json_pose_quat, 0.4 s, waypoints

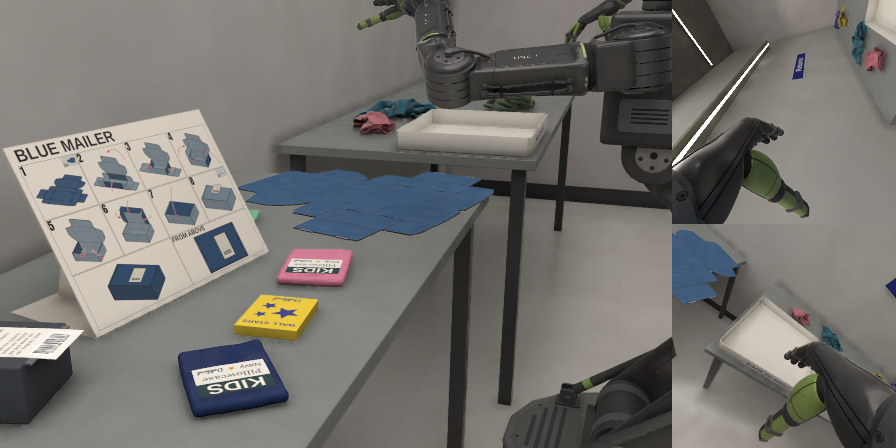R 190 -671 311, 0 0 -100, 100 0 0, 96, tips 15 -12 123, 21 106 124, 4 106 125, -13 107 122, -28 104 102. L 640 -80 428, 94 -13 -30, -2 89 -46, 96, tips 15 12 123, 21 -106 124, 4 -106 125, -13 -107 122, -28 -104 102. Base. Camera 19 1587 466, 38 -88 -30, -92 -39 -1
{"right": {"position": [0.190, -0.671, 0.311], "rotation": [0.001, -0.707, -0.707, -0.001], "gripper": 0.096, "thumb": [0.015, -0.012, 0.123], "index": [0.021, 0.106, 0.124], "middle": [0.004, 0.106, 0.125], "ring": [-0.013, 0.107, 0.122], "little": [-0.028, 0.104, 0.102]}, "left": {"position": [0.640, -0.080, 0.428], "rotation": [0.560, -0.147, 0.793, -0.188], "gripper": 0.096, "thumb": [0.015, 0.012, 0.123], "index": [0.021, -0.106, 0.124], "middle": [0.004, -0.106, 0.125], "ring": [-0.013, -0.107, 0.122], "little": [-0.028, -0.104, 0.102]}, "base": [0.000, 0.000, 0.000]}

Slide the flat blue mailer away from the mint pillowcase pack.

{"left": {"position": [0.661, 0.021, 0.326], "rotation": [0.307, -0.333, 0.886, -0.099]}}
